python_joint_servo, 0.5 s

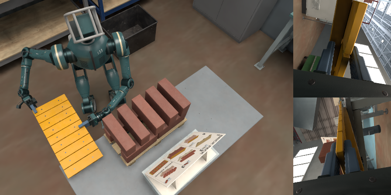R joints -66 42 41 104 -1 47 -36, 291 -483 27, 94 35 0, 0 1 -100, 10. L joints 34 1 -51 73 -72 26 9, 499 -200 24, 29 -96 1, 0 1 100, 26. Torso joints 192. Base. Camera 1226 -18 1536, -47 19 -86, 32 95 4
right.servo_j([-1.158, 0.728, 0.715, 1.814, -0.013, 0.821, -0.627])
right.gripper.move(0.010)
left.servo_j([0.586, 0.009, -0.891, 1.270, -1.254, 0.448, 0.159])
left.gripper.move(0.026)
torso.move(0.192)
base.move(0.000, 0.000, 0.000)

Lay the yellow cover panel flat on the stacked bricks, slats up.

right.servo_j([-1.143, 0.713, 0.707, 1.815, 0.001, 0.819, -0.629])
right.gripper.move(0.000)
left.servo_j([0.586, 0.011, -0.892, 1.271, -1.255, 0.446, 0.161])
left.gripper.move(0.000)
